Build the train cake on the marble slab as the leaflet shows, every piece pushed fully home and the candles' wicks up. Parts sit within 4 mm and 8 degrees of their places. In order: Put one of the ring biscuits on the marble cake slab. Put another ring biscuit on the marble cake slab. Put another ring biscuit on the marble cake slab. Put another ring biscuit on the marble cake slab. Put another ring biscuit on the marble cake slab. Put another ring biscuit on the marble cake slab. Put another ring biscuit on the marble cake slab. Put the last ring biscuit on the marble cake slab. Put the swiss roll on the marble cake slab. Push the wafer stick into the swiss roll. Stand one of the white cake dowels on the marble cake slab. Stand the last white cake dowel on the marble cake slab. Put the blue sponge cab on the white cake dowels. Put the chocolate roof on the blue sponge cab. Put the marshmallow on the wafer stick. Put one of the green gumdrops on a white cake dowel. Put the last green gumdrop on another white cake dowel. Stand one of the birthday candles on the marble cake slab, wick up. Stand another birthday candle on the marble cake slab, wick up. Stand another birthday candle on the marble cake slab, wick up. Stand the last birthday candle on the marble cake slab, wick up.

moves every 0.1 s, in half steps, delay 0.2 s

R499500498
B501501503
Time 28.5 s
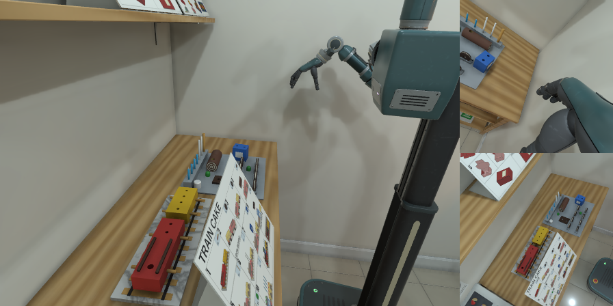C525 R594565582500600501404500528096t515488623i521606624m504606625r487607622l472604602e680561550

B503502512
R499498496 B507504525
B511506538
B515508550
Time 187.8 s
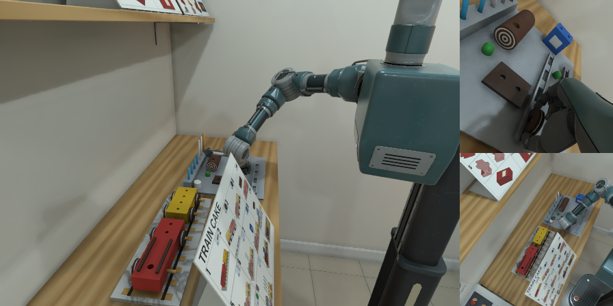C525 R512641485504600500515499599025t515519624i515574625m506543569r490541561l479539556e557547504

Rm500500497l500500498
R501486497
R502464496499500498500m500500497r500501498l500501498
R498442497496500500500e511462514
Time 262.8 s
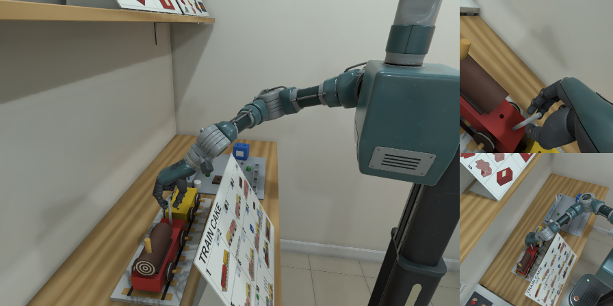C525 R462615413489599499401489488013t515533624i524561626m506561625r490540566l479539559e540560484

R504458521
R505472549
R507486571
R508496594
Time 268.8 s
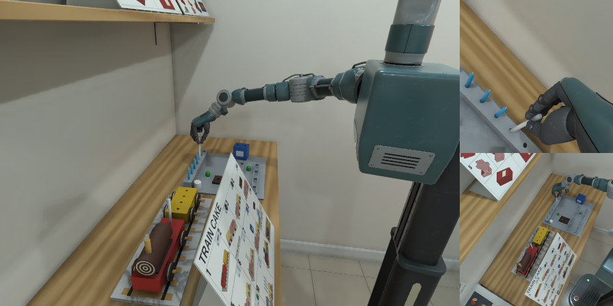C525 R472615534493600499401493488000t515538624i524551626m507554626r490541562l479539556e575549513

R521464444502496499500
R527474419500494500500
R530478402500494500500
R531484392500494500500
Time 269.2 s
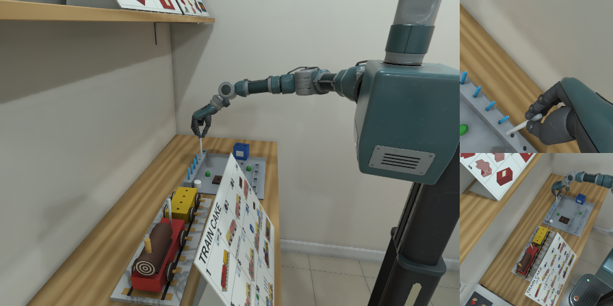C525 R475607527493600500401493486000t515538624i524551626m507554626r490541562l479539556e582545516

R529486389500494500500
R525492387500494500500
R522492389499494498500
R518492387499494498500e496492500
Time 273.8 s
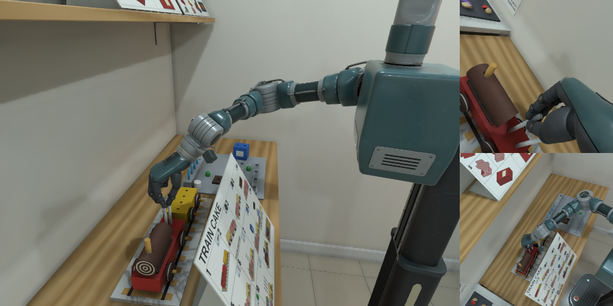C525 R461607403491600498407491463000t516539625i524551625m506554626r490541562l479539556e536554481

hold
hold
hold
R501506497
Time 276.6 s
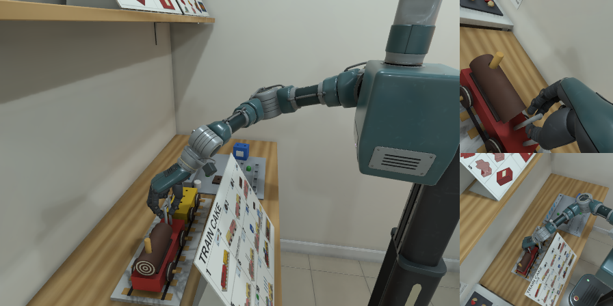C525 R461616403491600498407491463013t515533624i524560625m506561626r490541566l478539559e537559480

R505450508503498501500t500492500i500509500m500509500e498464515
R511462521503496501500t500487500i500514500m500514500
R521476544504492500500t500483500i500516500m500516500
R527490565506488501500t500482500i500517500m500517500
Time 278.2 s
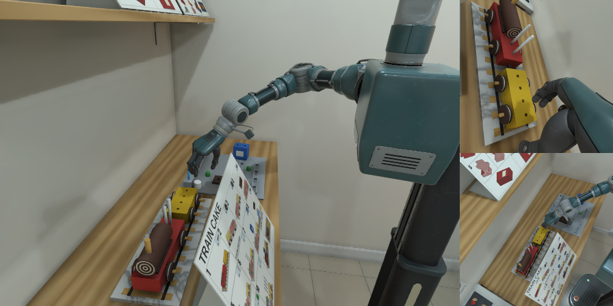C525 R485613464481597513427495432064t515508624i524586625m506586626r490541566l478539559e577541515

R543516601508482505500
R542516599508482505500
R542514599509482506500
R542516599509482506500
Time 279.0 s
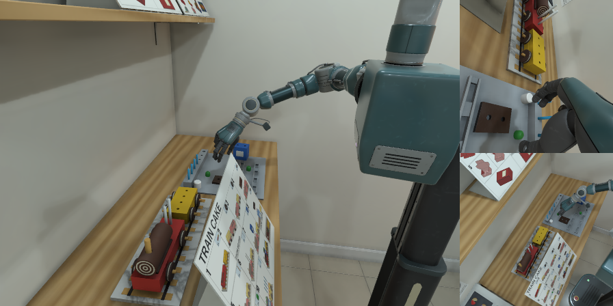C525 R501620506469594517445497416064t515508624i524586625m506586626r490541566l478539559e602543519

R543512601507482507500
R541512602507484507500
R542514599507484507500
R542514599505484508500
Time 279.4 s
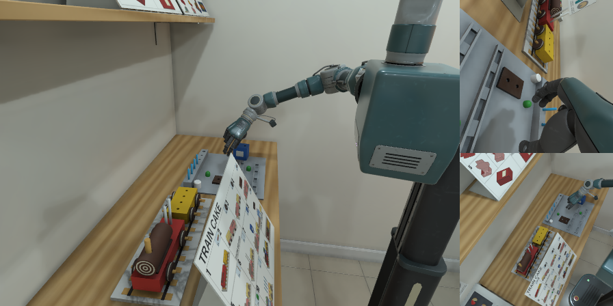C525 R510622527462591517456499410064t515508624i524586625m506586626r490541566l478539559e606544519

R542514599505482508500
R540512596505484508500
R532510579507486507500
R525506558506490506500
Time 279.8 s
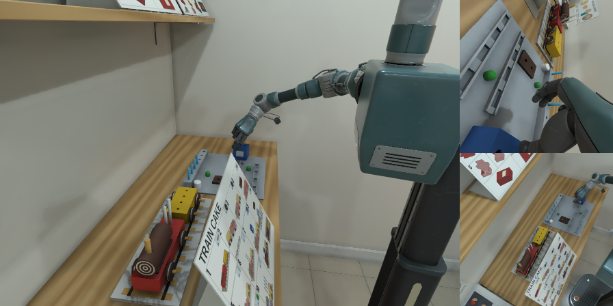C525 R518625548455588515467499406064t515508624i524586625m506586626r490541566l478539559e602549518

R517504530
R508500509
hold
hold
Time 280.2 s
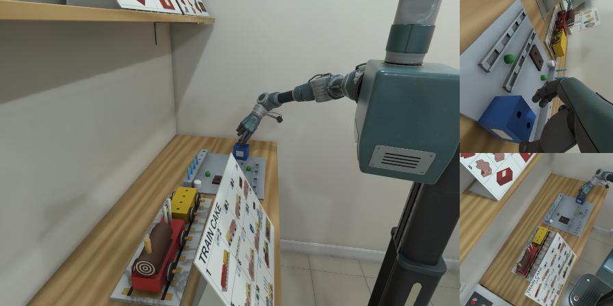C525 R521627556452587515471500404064t515508624i524586625m506586626r490541566l478539559e597552517

hold
hold
hold
R501496494
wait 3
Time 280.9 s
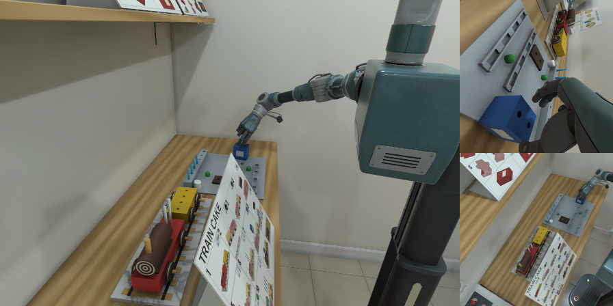C525 R521627556452587515471501404064t515508624i524586625m506586626r490541566l478539559e597552517

R502512496500498500500
R502526496e475534490
R501534494500498500500e471542488
R501532494e473538487
R502520496e477524491
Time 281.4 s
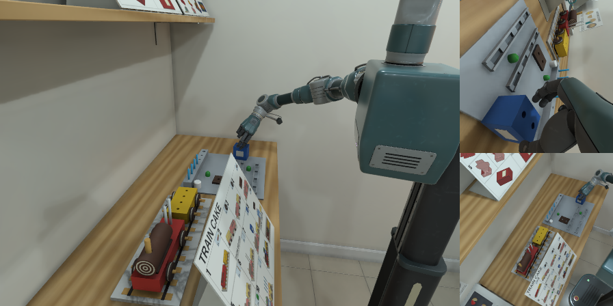C525 R521631556452587514472500404064t515508624i524586625m506586626r490541566l478539559e595557515

hold
hold
hold
hold
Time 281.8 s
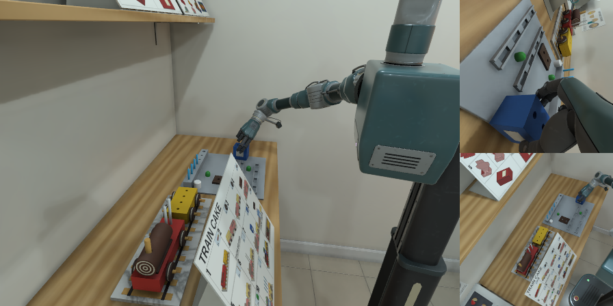C525 R521634556452587514472500404064t515508624i524586625m506586626r490541566l478539559e593559514

Rt500507500i500495500m500495500
hold
Ri500495500m500495500
R501498494t500504500i500495500m500495500
Rt500502500i500499500m500498499
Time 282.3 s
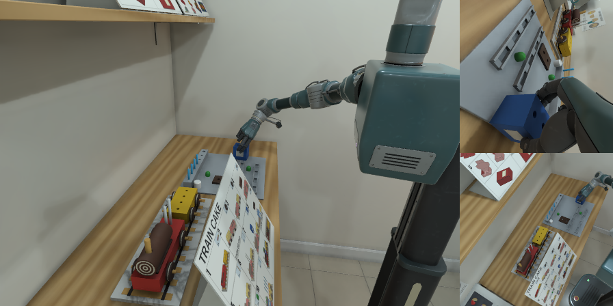C525 R521634556452587514472500404053t515512624i524580626m506581626r490541566l478539559e593559514

Rt501507500i500498500m500497499r500500498l501500498
R502498496t501508499m500498499r500500497
Rt501508499i499497499m500497499l501500497
Rm500496499r499500497
Ri500496500r499500497l500500498
Rr500500497l500500498
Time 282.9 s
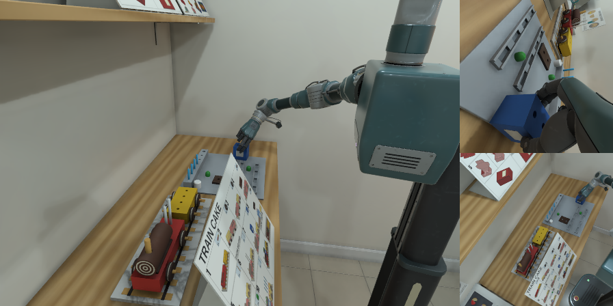C525 R521634556452587514472500404053t515514624i523581625m506581625r490541562l479539556e593559514

R502494496
R498474497m500496500r500501497l500501498
R493452497
R478438495500500500500
R466438491
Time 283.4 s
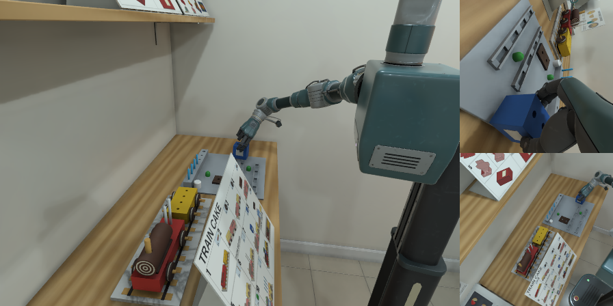C525 R520630556452587514472500404053t515513624i524581626m507581625r490541558l478540553e595557515

R449440480
R444442467
R438440447
R437440431
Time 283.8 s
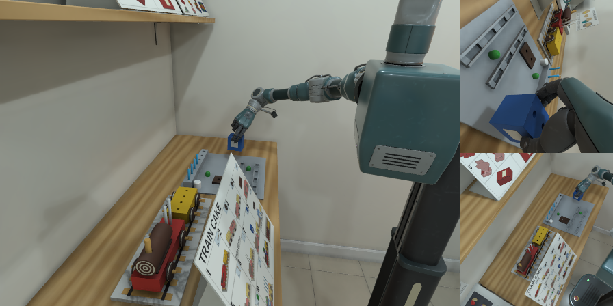C525 R511618553453587514472500404053t515513624i524581626m507581626r490541558l478540553e593553516

R440440417e502478506
R444444412e499478506
R446446408e499480503
R449448405t499507499r500501499l500501499
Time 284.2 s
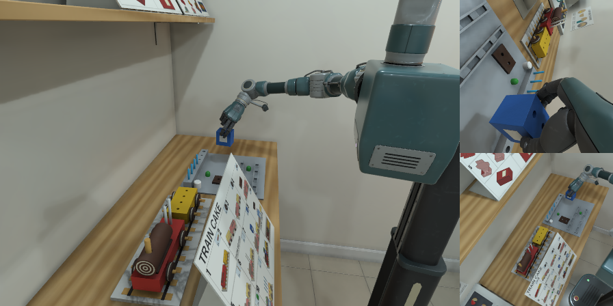C525 R498607538453587514472501404053t515513624i524581626m507581626r490541558l478540553e594548517

R452450402498502501500
R454452399498506501500
R458454396500516500500
R458454394501528502500
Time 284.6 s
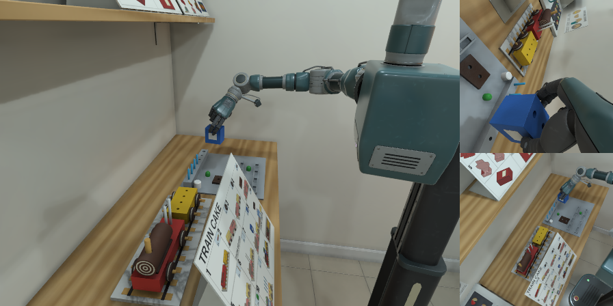C525 R487597519453587515470500405053t515513624i524581626m507581626r490542557l478541552e593546518

R459458391501536502500e487476501
R461460390498538501500
R461460387498538501500
R463464386498540501500
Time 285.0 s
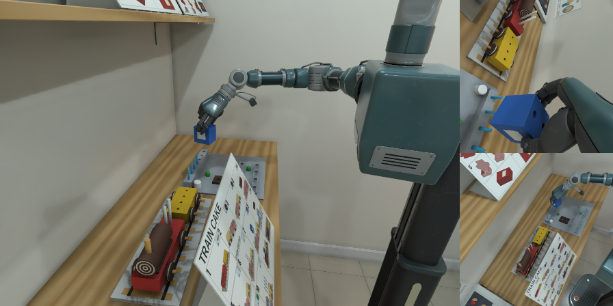C525 R479589499457586526450501414053t515513624i524581626m507581626r490542557l478541552e590541518

R463466386498540501500
R466468387498540501500
R467470386500540500500
R469474385500540500500
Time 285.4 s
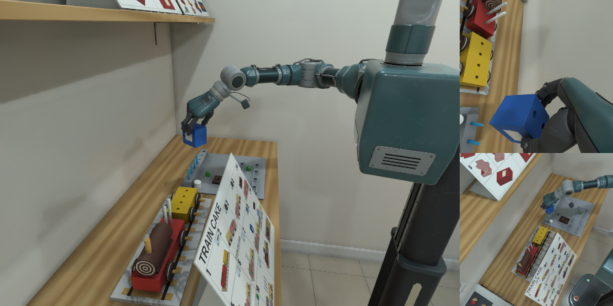C525 R471582477465586536428500430053t515513624i524581626m507581626r490542557l478541552e576539515

R471478383500540500500e391496444
R473482382501540502500e387494430
R474488381501540502500e390498421
R478496379500538500500e393504407
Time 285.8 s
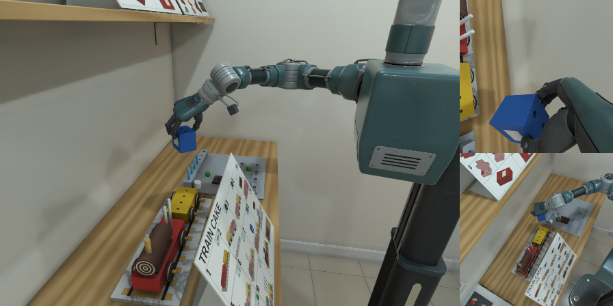C525 R465577454476586544412499453053t514513624i524581626m507581626r490542557l478541552e555539504

R480502380500538500500e400506395
R484512382500538500500e410504389
R488524392500536500500t501507500
R493534403501534502500
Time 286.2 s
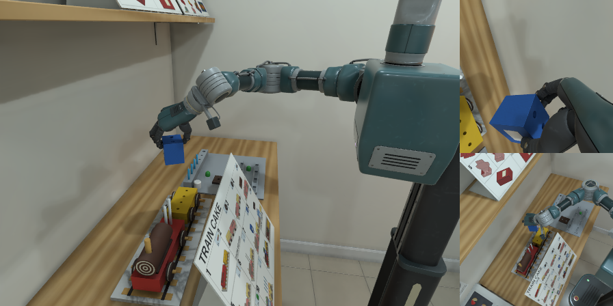C525 R461578430488587548402499478053t514513624i524581626m507581626r490542557l478541552e534540483

R497546414501534502500
R500556422500532500500
R502558437500528500500
R504552455500522500500
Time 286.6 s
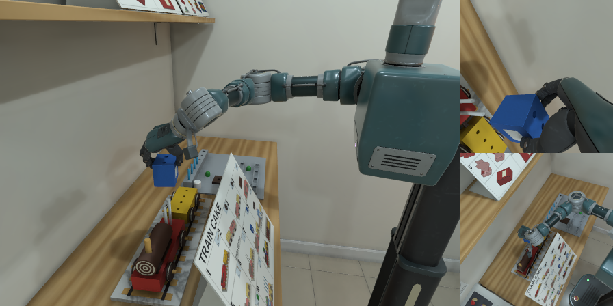C525 R460587412500587549400499502053t515513624i524581626m507581626r490542557l478541552e524545462

R505534478
R505520492
R503506501
R503502501500500500500
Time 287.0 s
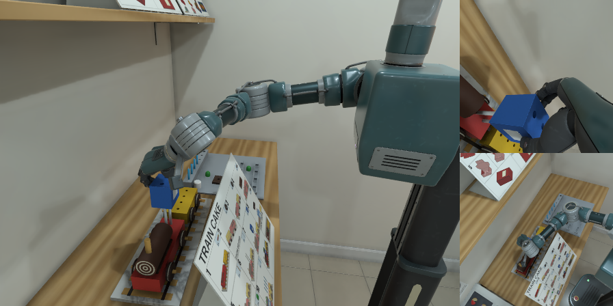C525 R461595406505587549401499512053t515513624i524581626m507581626r490542557l478541552e522550453

R502498499
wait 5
R503500501
hold
hold
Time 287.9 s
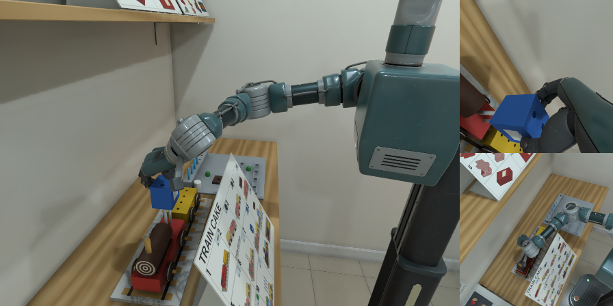C525 R461596406505587549401499512053t515513624i524581626m507581626r490542557l478541552e522550453

hold
R502500499
R501502502502498499500
R501506502
R503506501
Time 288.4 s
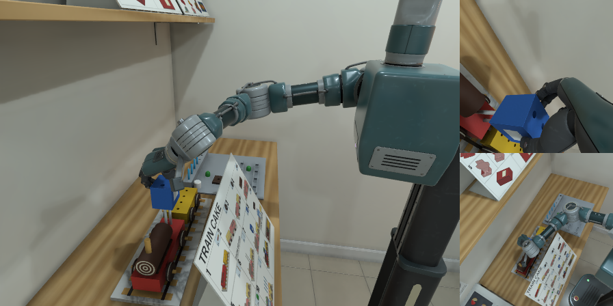C525 R461596407505587549401500512053t515513624i524581626m507581626r490542557l478541552e522550453

R503508498
R503508498t499508499
hold
hold
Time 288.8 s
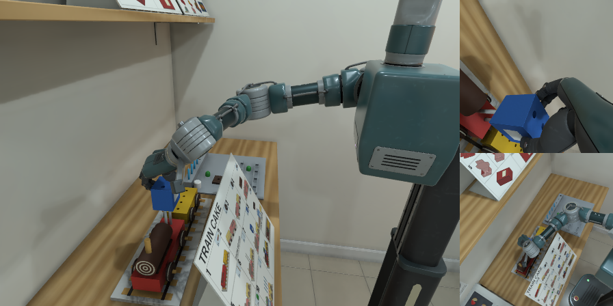C525 R461598407505587550401500511053t515513624i524581626m507581626r490542557l478541552e523551453

hold
R502504499
R501510497e498496497
R501518497e500502496
R502522499
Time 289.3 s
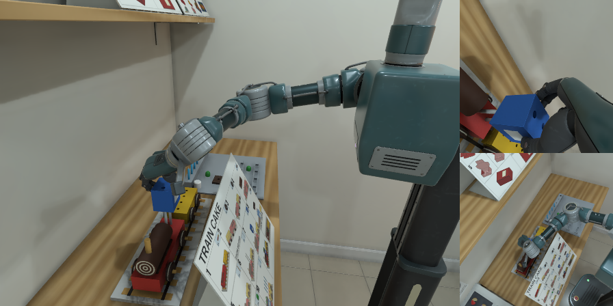C525 R461599407505587550401500511052t514514624i524581626m507581626r490542557l478541552e523552453

R503530498
R502534499
R502540499
R502542499
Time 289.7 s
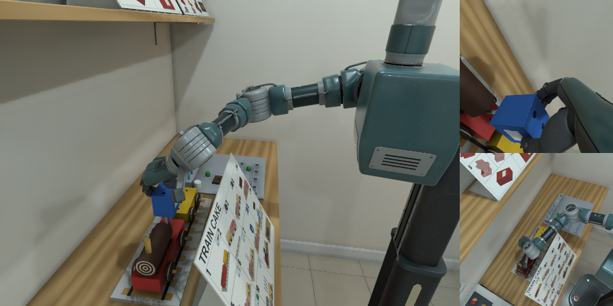C525 R461604407505587550401500511052t514514624i524581626m507581626r490542557l478541552e523554453

R502544499
R503542498
R503536498e509532492
R501528497t501507499e509532492
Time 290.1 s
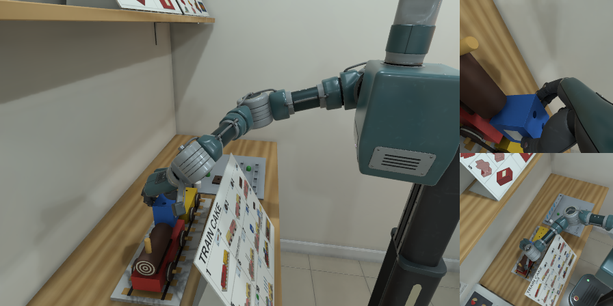C525 R461613407505586550401500511052t514514624i524581626m507581626r490542557l478541552e524559452

R502520499e507524493
R502512499501500502500
R502506499
hold
